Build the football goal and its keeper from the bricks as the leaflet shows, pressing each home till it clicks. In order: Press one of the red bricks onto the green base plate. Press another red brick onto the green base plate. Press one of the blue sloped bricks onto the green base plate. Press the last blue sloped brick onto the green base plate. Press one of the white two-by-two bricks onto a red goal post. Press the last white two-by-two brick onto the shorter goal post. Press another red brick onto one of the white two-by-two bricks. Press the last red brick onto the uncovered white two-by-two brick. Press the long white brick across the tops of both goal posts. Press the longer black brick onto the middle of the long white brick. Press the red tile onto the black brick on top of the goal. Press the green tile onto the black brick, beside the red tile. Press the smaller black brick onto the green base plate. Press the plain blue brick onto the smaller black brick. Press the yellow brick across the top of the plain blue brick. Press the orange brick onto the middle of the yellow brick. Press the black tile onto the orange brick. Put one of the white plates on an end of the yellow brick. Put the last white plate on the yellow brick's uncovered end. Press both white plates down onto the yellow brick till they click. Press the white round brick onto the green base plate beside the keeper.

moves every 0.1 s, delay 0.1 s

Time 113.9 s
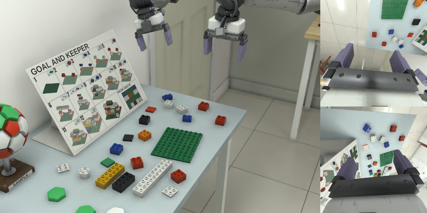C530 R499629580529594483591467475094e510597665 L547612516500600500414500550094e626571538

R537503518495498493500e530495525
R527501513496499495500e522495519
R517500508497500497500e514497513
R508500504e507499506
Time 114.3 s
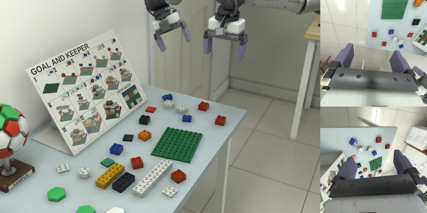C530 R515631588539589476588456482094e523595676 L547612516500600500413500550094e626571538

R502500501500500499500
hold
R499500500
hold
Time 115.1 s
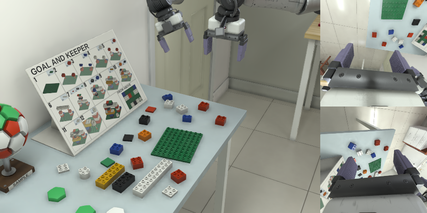C530 R518634591541588476586454479094e525595679 L547612516500600500413500550094e626571538

R511555557514511495500
R515563576517513495500e521484538
R520564593520514495500e523479542
R525560608521514495500e523475543
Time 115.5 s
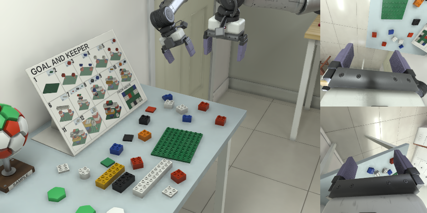C530 R523658618545589489577455455094e532590692 L547612516500600500414500550094e626571538

R527550615521513497500e521473542
R528537613520512498500e519473538
R527525603519510499500
R523514585515508500500
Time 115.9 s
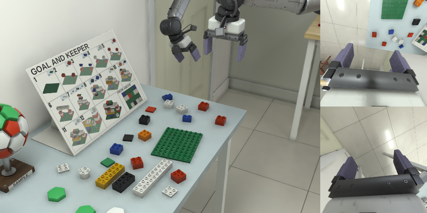C530 R535677666549587506564469430094e541579709 L547612516500600500414500550094e626571538

R516506560511505500500
R508502531506503500500
R502501510
hold
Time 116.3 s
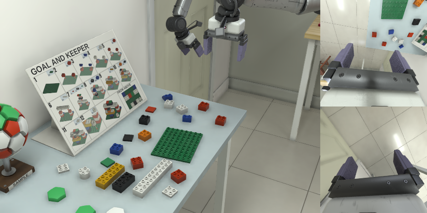C530 R541680688550585514559479422094e545572717 L547612516500600500413500550094e626571538

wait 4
R500500499
hold
R500500499
hold
hold
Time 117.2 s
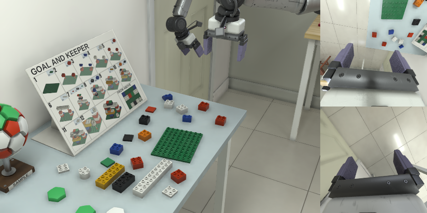C530 R541680687550585514559479422094e545572717 L547612516500600500414500550094e626571538

L505502501500500500460
L511506503500499500460
R500500500 L521511505500499500460
L529515507500499500500
L538519508500498500500
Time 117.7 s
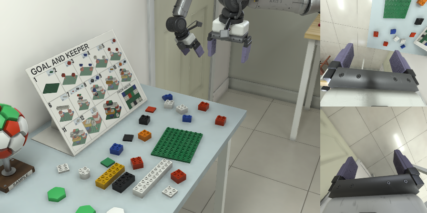C530 R541680687550585514559479422094e545572717 L552614517500600500413500549094e630572539

L543522509500498500463
L546523510500498500500
L545523510500498500500
L545523510500497500500
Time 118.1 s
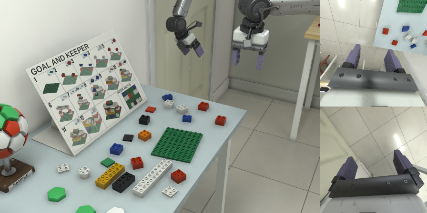C530 R541680687550585514559479422094e544572717 L569623521500600500412500547058e647571545

L545523510
L545522510500498500500
L545522510500498500500
L545523510500497500500
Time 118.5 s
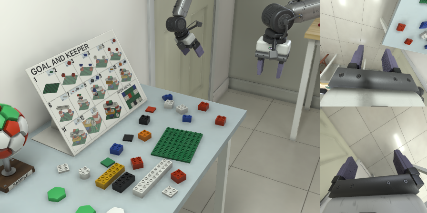C530 R541680687550585514559479422094e544572717 L588633525500600500410500544048e663567552

L544522510
L540520509500498500500
L534517507
L524512505500499500500
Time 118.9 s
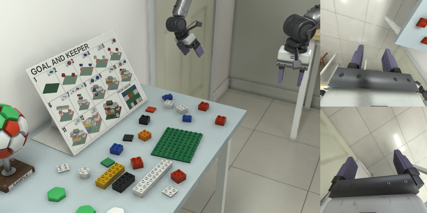C530 R541680687550585514559479422094e544572717 L607642529500600500409500541048e675560558

L515508503500499500500
L507504502
hold
hold
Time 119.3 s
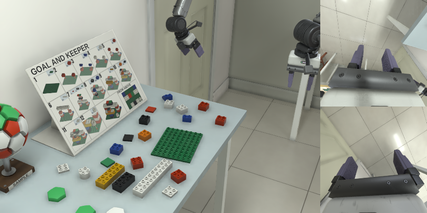C530 R541680687550585514559479422094e544572717 L614646530500600500408500540048e678558559

hold
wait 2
B503500495
B508500485
B514500473
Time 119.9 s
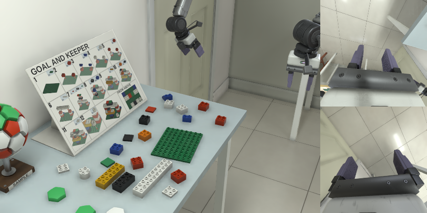C530 R542680687550585514558479422094e545572717 L613646530500600500409500541048e678558559

B519500463
B525501453
B530503444
B534504437
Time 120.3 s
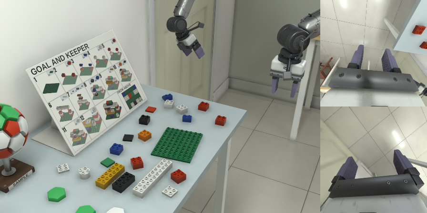C530 R543680683551585508549479415094e549572712 L595646518500600500414500551048e665558541

B538506430
B540508425
B542511422
B543514420
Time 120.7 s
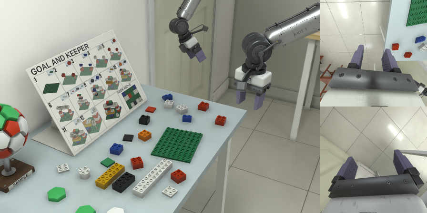C530 R545680671552585497530479407094e557572700 L562646499500600500427500568048e637558509

B542517419
B540519420
B538520422
B534520427
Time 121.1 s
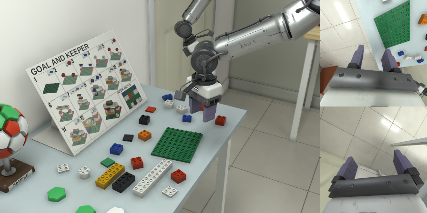C530 R549680655550585485507479403094e567572681 L524646484500600500445500584048e599558477

B529521433
B525520440
B521518448
B516515457
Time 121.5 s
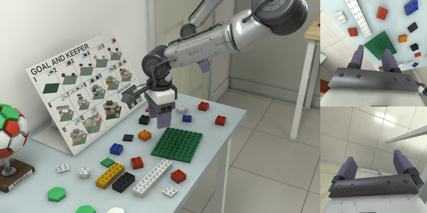C530 R552680641546585475488479403094e574572662 L495646478500600500462500593048e564558456

B512512467
B508508477
B504504488
hold
